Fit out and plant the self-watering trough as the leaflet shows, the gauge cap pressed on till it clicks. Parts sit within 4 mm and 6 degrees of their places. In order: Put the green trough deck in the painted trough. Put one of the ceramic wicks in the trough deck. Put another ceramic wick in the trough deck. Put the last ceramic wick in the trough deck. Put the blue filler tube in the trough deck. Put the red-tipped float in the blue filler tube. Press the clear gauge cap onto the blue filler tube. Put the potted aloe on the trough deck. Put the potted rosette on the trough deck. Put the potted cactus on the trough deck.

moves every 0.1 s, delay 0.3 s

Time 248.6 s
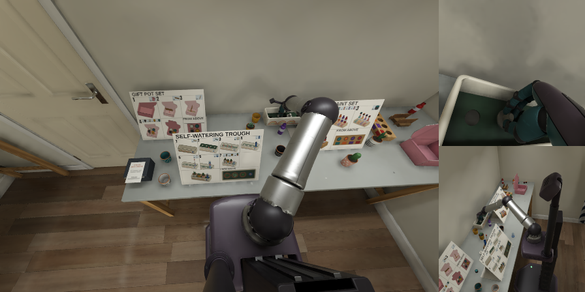C557 R605680436505600504536495593007t515534624i524555625m506557625r490543555l478542551e577580336

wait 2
Rt501510497i498495498m500495497
Rt500503499i499499499m500498499
Rt500499500i500501500m500501500
Rt500497500i501503500m500503500
Rt500495500i501506500m500506500r500500501
Rt500494500i500509500m500507500r500497503l500499501
Rt501498500i499506500m500504500r500498506l501498505
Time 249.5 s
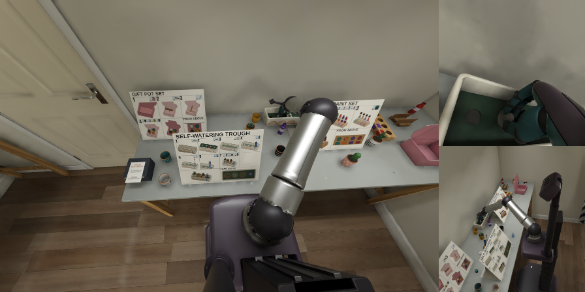C557 R605681437505600504536495593009t514533624i524556625m506558625r490543555l478542551e577581336

Rm501501500r500499504l500498504
Rr500500506l501499506
Rr500501504
Rr500501503l501499504
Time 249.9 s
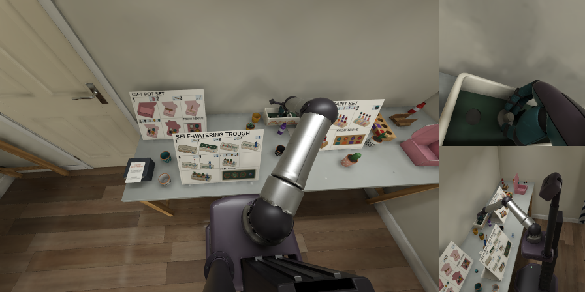C557 R605681436505600504536495593022t515528624i524564625m506565625r490540559l478541553e577581336

Rr500500502l500500502
Rl500500501
hold
hold
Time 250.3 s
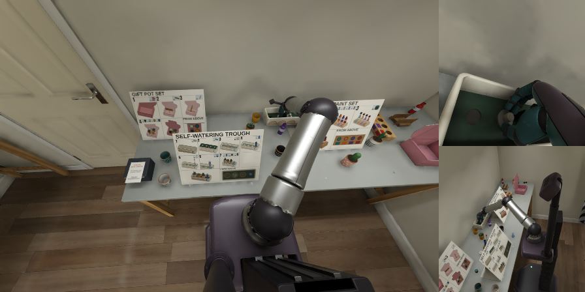C557 R605681436505600504536495593021t515529624i524565625m507565625r490541565l479539559e577581336

R499484499
R498468499500501500500t500497500i500504500m500504500
R494454496500504500500
R486450493500509500500t500497500e477462492
R475454488500516501500
R465458484499521501500
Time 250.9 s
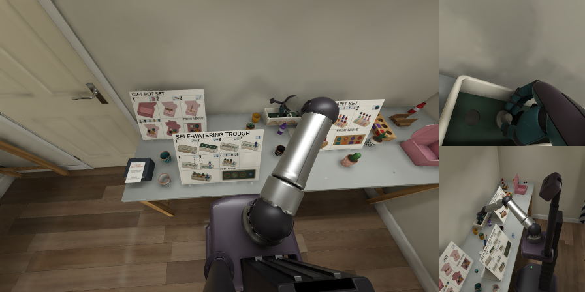C557 R605678436505600504536495593023t515528624i524566625m507566625r490540566l479539560e577579335

R456463479499525501500
R449465476499526501500
R442468472500527501500
R437471470500527501500
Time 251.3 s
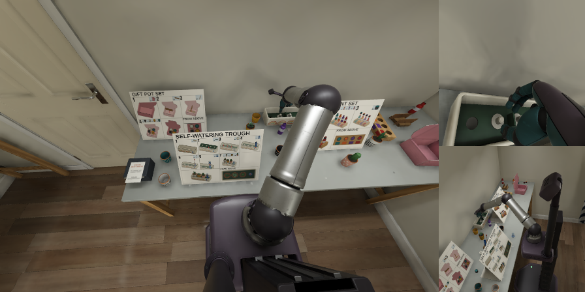C557 R600665434505600503545495589028t515525624i524568625m507569625r490540566l479539560e567566334

R433475468500526501500
R431479467499525500500
R430483467499524500500e447485482
R429486467499524501500e454488482
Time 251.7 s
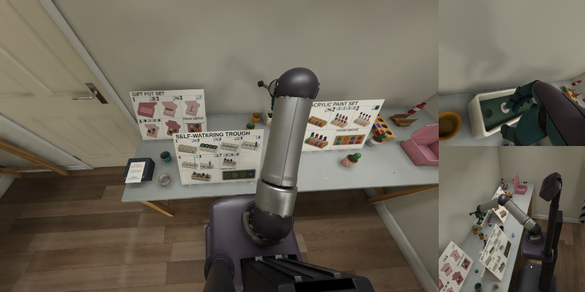C557 R582654426504600501570496571028t515525624i524568625m507569625r490540566l479539560e544554332

R429490466500524501500e458492483
R428494466500524501500e460496486
R428498466499524501500
R428503466499524501500
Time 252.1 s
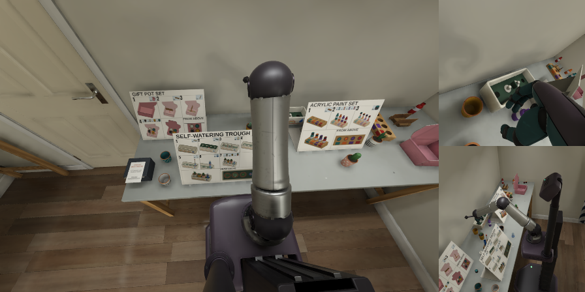C557 R561648416503600501586497550028t515525624i524568625m507569625r490540566l479539560e526548326

R429509466499525501500
R430514466500525501500
R433521468500526501500
R438528470500526501500
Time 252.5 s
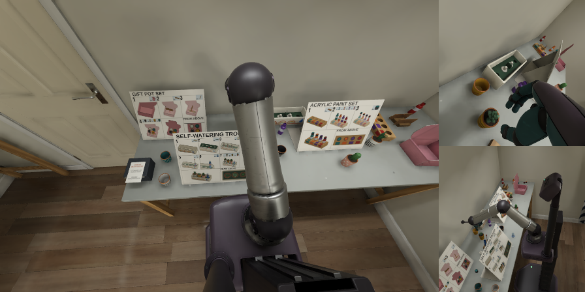C557 R539646406502600500596498527028t515525624i524568625m507569625r490540566l479539560e514547321

R445537473499527501500
R453543477500526501500
R464548482500521501500
R474550487500514501500
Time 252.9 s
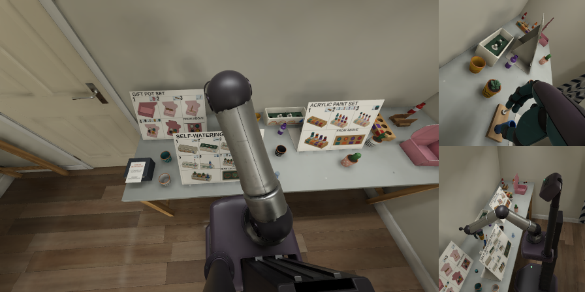C557 R520651398501600501600498503028t515525624i524568625m507569625r490540566l479539560e503552321

R485545491500508501500e490528516
R492537495
R497524497
hold
